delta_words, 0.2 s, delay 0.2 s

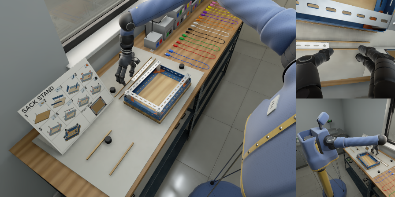R -149 907 917, -9 99 -14, -52 -17 -84, 72, tips 0 -48 177, 15 47 178, -15 47 178. Base. Camera 987, -2 77 64, 100 2 0

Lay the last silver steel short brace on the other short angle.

R left 1 down 35 near 1 close 1t500500500i500500500m500500500 B500500500
